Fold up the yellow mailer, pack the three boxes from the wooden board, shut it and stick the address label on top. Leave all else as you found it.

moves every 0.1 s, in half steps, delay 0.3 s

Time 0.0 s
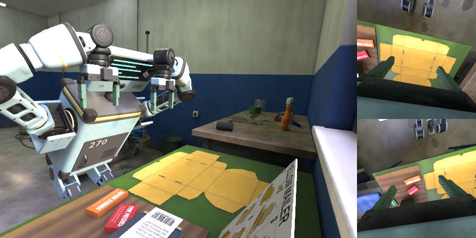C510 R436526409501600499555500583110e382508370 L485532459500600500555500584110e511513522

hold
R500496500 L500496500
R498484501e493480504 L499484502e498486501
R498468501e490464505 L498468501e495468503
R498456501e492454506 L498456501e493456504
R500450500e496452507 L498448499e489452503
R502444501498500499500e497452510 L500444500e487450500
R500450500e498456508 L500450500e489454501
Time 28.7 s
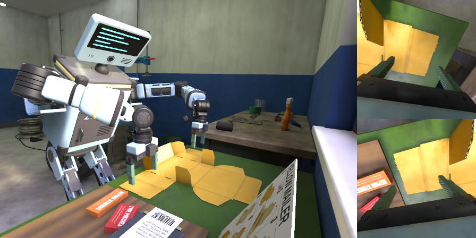C510 R474585409504600504550494586110e400510389 L532587507497600495552506585110e505512578

hold
R496532505500502500500 L498532499
R493560510 L496560499500502500500
R495556509e508522502 L496556499
R499530504e507506504 L499530498
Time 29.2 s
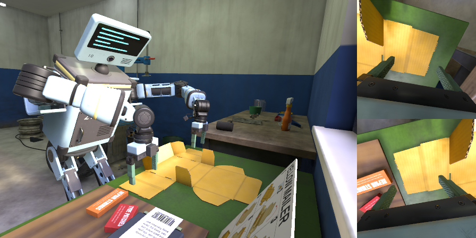C510 R474585408503600504550495586110e400510390 L532587507497600495552506585110e505512578

R500518500e502508501 L500520500
R500516500e502508501 L500518500
R503512505 L495512494
R507508512 L491510487
R511506518 L485508479
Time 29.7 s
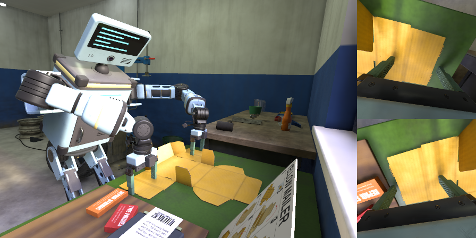C510 R473596410504600504551495586110e402514390 L531598507497600495552506585110e506517576

R513504520 L483506474497500503500
R509504513 L487506481
R507504512505500497500 L490506485
hold
hold
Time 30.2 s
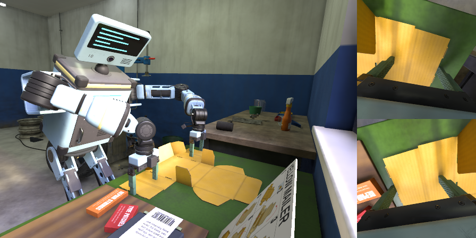C510 R474597412502600502551497586110e404514392 L530599505499600498552502585110e506517573

R507492512 L489494486
R505482512 L491484487
R507468512508500494500 L492470485492502506500e499486504
R508460515511500493497 L490462485488502507497
R511460518513500491500 L489460482485500508500
R511464520515500490495 L487462481485500508495
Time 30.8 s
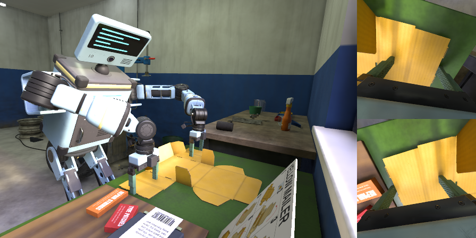C510 R474596411502600502552497586110e404514392 L530598505498600498552503585110e506517574

R513464520518498489500 L485464479483502509500
R515466525522498488490 L485468475480502513490
R517470528527500485500 L483472472474502517500
R515480527528500483487 L483480472471500519487
R513498520521500485500 L487498480477500514500
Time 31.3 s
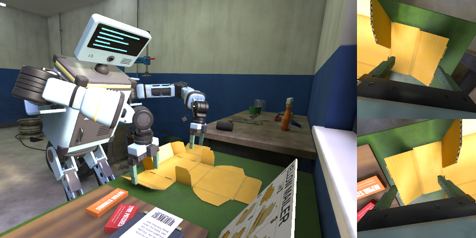C510 R475586413507599511551487585106e400511389 L529587503494599489551513585106e505513578

R509520517512500493488 L487522481487500509487
R509538513 L490540485
R509538513502500499500e511516505 L490538485e504514487
R511500520e512494508 L486498477e502492486
R518456530e514478510 L479454467
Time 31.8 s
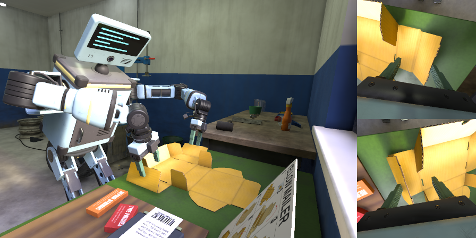C510 R478583419518594528549467581073e396515386 L526585498483595472549533581073e505517581

R525438541e524470518 L473436457
R529450548e529470523 L470448454
R535458556 L467458444
R537470557 L465472442
R531484551 L469484449
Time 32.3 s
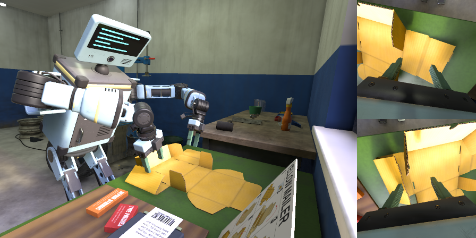C510 R482580425518594529549466581072e400513389 L521582491482594471549534580072e505515577

R519492533500500500497 L481490467501500498497
R495490490493500502500 L505490510506500495500
R471482450488500507494 L529482548512500493496
R459474434485500510500 L541474566515500490500
R457470433482500511495e470464487 L541468566518500489495e493470529
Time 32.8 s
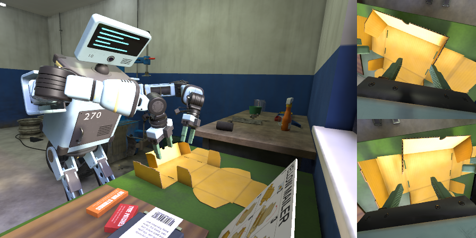C510 R490573438518594529549466581071e409509396 L514575478482594472549533581069e506511567

R464458439480500513500e478456496 L536458561520500489500e490460518
R473450452480500513500e490458505 L534450548520498489500
R493464489485500508500e506472514 L529462507514484494500
R518482530491500502500e526482526 L525480466506468500500
R540490562491500495500e544482542 L523490452503454503500
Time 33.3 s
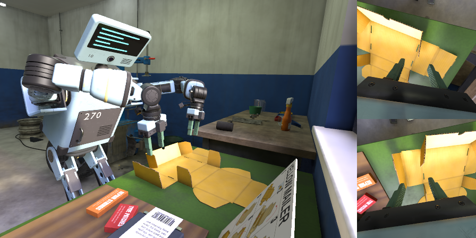C510 R481565423510598514551483584060e403501393 L523567493491598485551517584060e504504573

R553490582490500493507 L519494458501446504510
R556494594489500495500 L517498463499442504500
R552502591490500493513 L517502465499442502518
R538536574490500493500 L517510465501442502500
R521572554490500493514e536520540 L516518467501442504509
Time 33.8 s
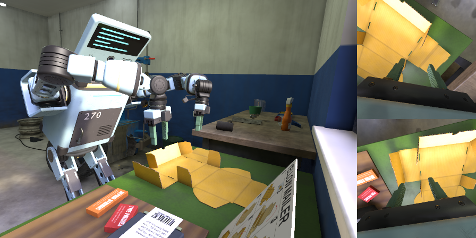C510 R486559432509600503551492585067e411495402 L529561487495599490522511597061e504500564

R508596536492502493500e527528527 L516526474499442504500
R499598525492500493507 L515530477499444504509
R495584515492500493500 L514534481501444504500e497508474
R497560510493500494500 L514534481501442504509
R498532506 L515534479499442502500
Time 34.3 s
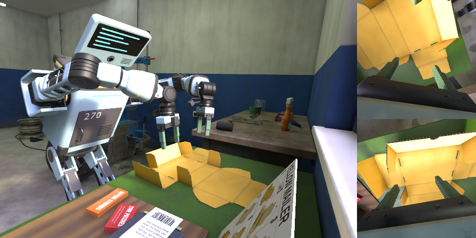C510 R495572450515599494552498586094e423499416 L534564479497599488468510594088e503502554

L512534481499444502504
L511526484501454502500
L507518490501468502500
L504510495499484502500
hold
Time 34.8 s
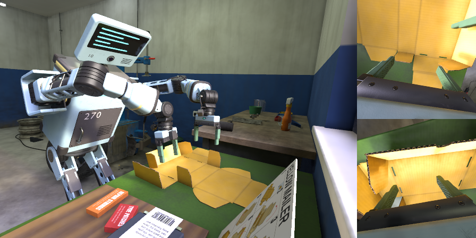C510 R495586452519598489552500586101e426504418 L538573473500599488424508565110e503505547

hold
hold
R499482498 L484504499504504499480
R497462495500500500494 L468510501511508499460
R494438492 L464518502513510500500
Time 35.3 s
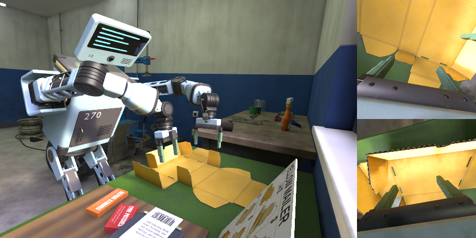C510 R495585452519598489552500586101e426504418 L539576472500599488415507552110e502507545

R491424487504500501493 L470528504513510500464
R484430470512500502500 L477544506511510499500
R475446451519500499494 L486556504508508500500
R469468435521498500500 L491570503e501530482
R467486430521498500493e435506431 L493574502502502501500
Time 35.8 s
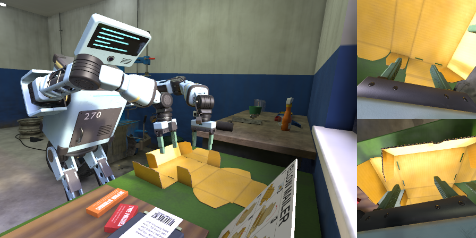C510 R494573450519598490552499586088e423498415 L532580472500600496419503558067e502507543

R463496428523498501500 L497556503
R463496427521500500500 L499532502
R462502426521500500500 L500520500
R463506427521498500500 L498518499
R465518429521498500500 L489516503500496500500
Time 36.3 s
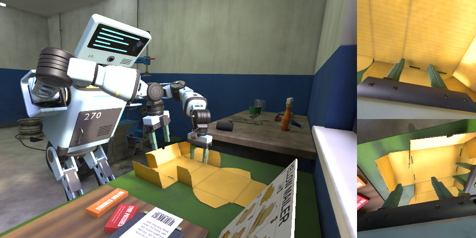C510 R485565434519598509550482585075e407498397 L530597474500600501421500562060e502514539

R468530434518500501497e447532468 L475516505500490500500
R474530448 L466516509502488501500
R482524463 L464516508502488501500
R489516482500500500500 L471516508500490500500
L477516508499494502500
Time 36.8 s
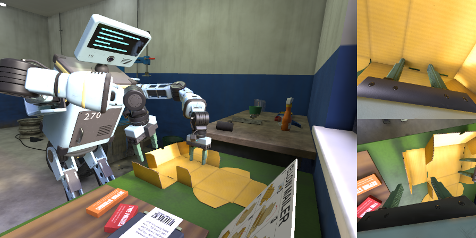C510 R475569415519594528549467580072e390507385 L528598474501600500419500559059e502514540

hold
L491516503
hold
hold
R492520512497502503483 L493518502
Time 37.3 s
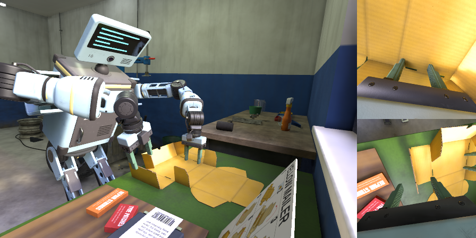C510 R472572410519594529550465580072e387509383 L523598475500600500415500553059e503512542

R485540523494506505465 L495522503
R489552522493506504500 L496524501
R502552515493506504460 L498526501
R507546511494506505460
R508534507497504503460
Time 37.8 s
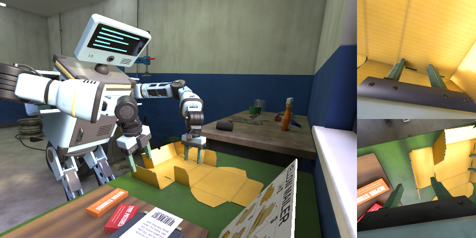C510 R470577413518595525552469579072e387510383 L523598475500600500415500553059e503512542

R506518502498502501469
R502508499
hold
R502502499502500501472
hold
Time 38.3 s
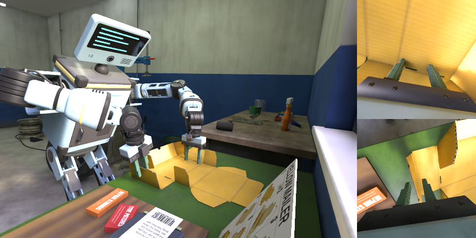C510 R471586416516596521556474579028e391513384 L523598475500600500415500553059e502512542

hold
hold
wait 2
R502498499
R504490501495500503500
R507478504492500506500
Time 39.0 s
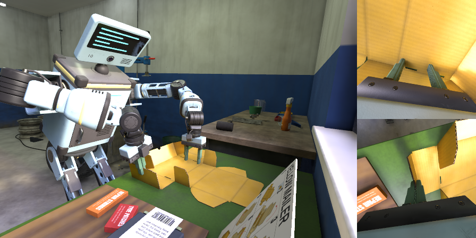C510 R471586416516596521556473579002e391513384 L523598475500600500415500553059e502512542

R513464512487500509500e531460522
R518454518484500512500
R524454526484500512500
R526460531484500512500
R531464536484500512500
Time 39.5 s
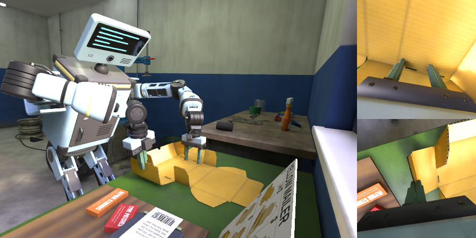C510 R472580417511598514557483580002e395508387 L523598475500600500415500553059e502512542

R534470541485500510500
R537478544486500511500
R538486547487502509500
R534494539491500508500
R524504526495500503500
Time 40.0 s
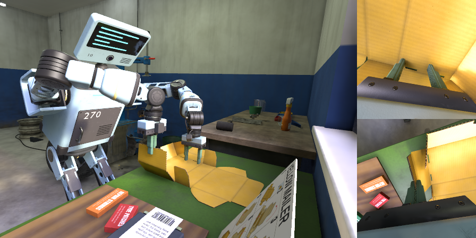C510 R478569426498600496558505581002e409499399 L523598475500600500415500553059e502512542

R497516489503500497500
R474526455511500493522e453504446
R468534447515500490500e444508437
R475522459513502491500
R488470478508502494500
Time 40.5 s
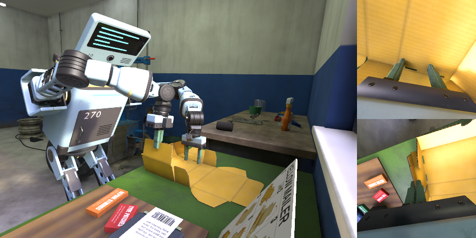C510 R481567430493599489557513581004e417497409 L523598475500600500415500553059e502512542

R498428491
R502442499
R502482501
R502502499
hold
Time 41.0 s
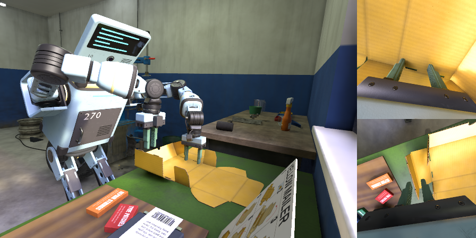C510 R476561423499600497558503581024e407495398 L523598475500600500415500553059e503512542

hold
hold
R504504499
R505506497
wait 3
R531496536 L498504501
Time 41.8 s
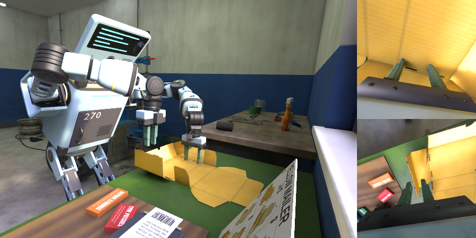C510 R476561423499600497558503581024e406494399 L523598475500600500415500553059e503512542

R557490575498498499500 L500480500500500500500
R570488596495498494500e566492574 L504440499498500499500
R564490592495500488516e556492571 L509408498494502500517
R552510578494500486500e545502559 L523412492492504500500
R541538564495500488530e536516546 L544436486489506501532
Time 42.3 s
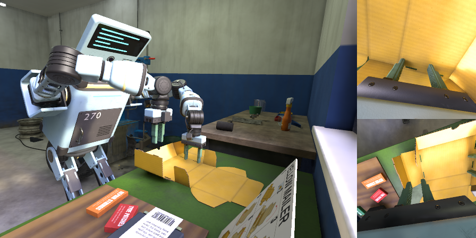C510 R484560433499600496558504582024e413495404 L523595475500600500415500553060e503512542

R527562542495498488500e526522526 L564460481489506501500
R512578522495498488534 L570478481489506501519
R502584513495500488500 L558488482492504500500
R498582512497500491522 L539494487494502498500
R499566510496498493500 L521496494496502499500
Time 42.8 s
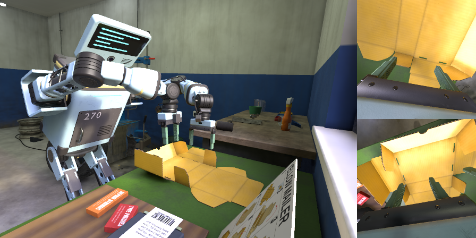C510 R496568450510599491558502582071e424496419 L534577472500600492418504556106e502505545

R500548508497498495500 L509500498
R501524504499500496500
R500508500
hold
hold
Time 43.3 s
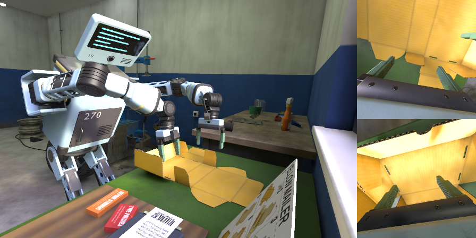C510 R496586452517598488557501582100e427504420 L541576470500599488419507558110e502509541

hold
hold
R498498499
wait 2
R499500502
hold
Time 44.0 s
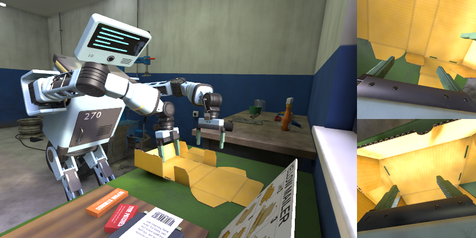C510 R496585452518598488557500582100e427504420 L541576470500599488419507558110e502509541

hold
L500500513501512498500
L501498525499526498496
L503494540499542498500
L504492551499552498488
L502492555497558495500
L502494555497558495485e508492557
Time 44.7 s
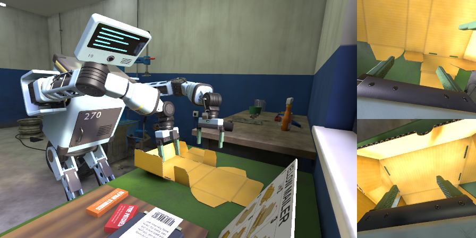C510 R496585452518598488557500582100e427504420 L541575473499599487427508568110e503508544

L502496555497558497500e507496552
L500500556499558498492e504502551
L497508558499558496500e503506553
R500504500 L498508556497560495493e501506552
R499532502 L497512553497560495500
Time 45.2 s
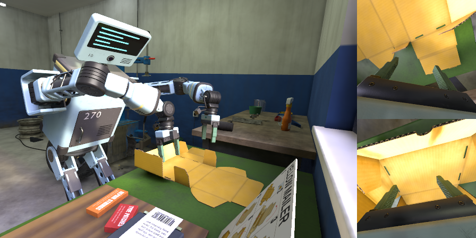C510 R496585452518598488557500582100e427504420 L542574488496599486473512595084e505507559

R499560502e513528512 L495518553499558496492
R500554500 L493526550499558498500
R502532501 L495534546499556498496
R499520502 L494550536499548496500
R498520499 L495562524499536498500
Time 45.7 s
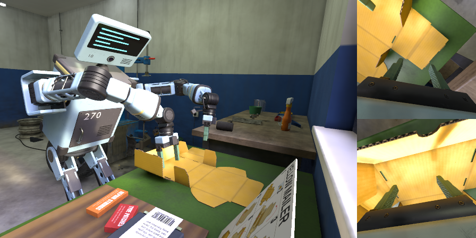C510 R496594453517598487557500582100e428508421 L541577503493599487527514595068e505509573

R498522499 L497564511498520499500
R498530499 L499556502500506500500
L501540498
L501524496500500500500e502506492
R498530499 L503516497e502500494
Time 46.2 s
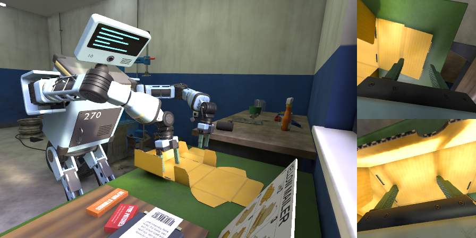C510 R496596453518597487557500582100e429510422 L539591510491599488557515581064e505516579

L501514496
L498510491
L494504486
L491500483
L492500483
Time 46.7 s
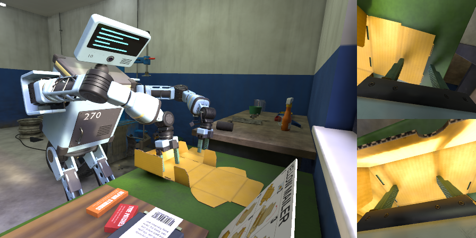C510 R496596453518597487557501582100e429510422 L539597509492599489557514581064e506519578

L497502489
hold
hold
L497488491499500502496
L495476488
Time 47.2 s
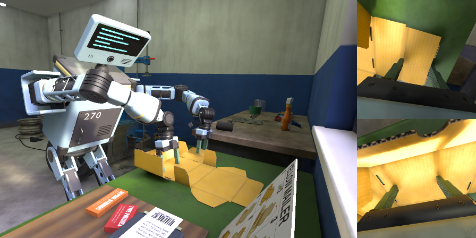C510 R496596453518597487557501582100e429510422 L537597507492599489557513581065e506519576

L492470485495502503495
L492474483493502504489
L489476480489502507500
L487478475488502511487
L485482473486500512500
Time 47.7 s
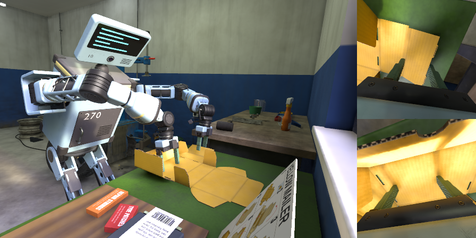C510 R496596453518597487557501582100e429510422 L537592507492599489557513581054e506517577

L485486475484500512485
L484490483
L486496490497500503487
L494514498502500501500
L501530504505500497500
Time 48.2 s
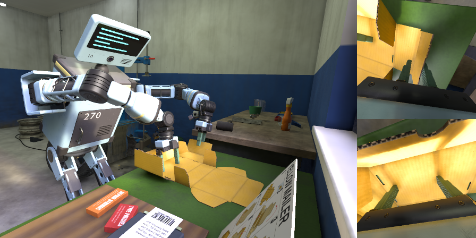C510 R496596453518597487557501582100e429510422 L534586502485596478556526579027e505517578

L503526505
L499518502502502501486
L498516499
hold
hold
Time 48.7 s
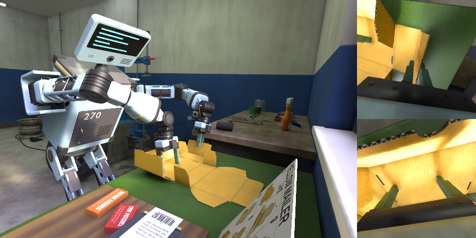C510 R496596453518597487557501582100e429510422 L533587502487597480556524579008e505517579

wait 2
L498514499e502498494
L497504497506500500500
L493490494512500495500
L489470486515502492500
L485456481515502492500
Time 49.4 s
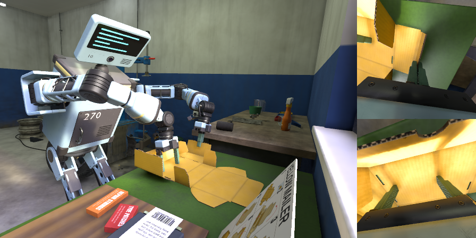C510 R496596453518597487557501582100e429510422 L533587502487597480556524579002e505517579

L481454473514502494500
L476458468512502493500
L472462462510502495500
L469468457509502497500
L466478452507502498500e495476455
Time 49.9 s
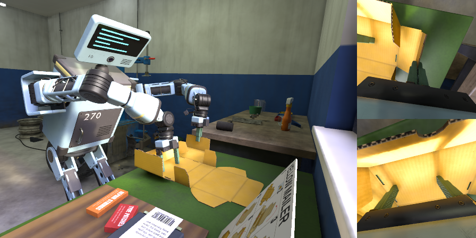C510 R496596453518597487557501582100e429510421 L530577498497600494557507582002e505509573

L464488452506502500500e494480450
L469498457504502499500
L479508473
L505520510491500508500
L531532545483500516522
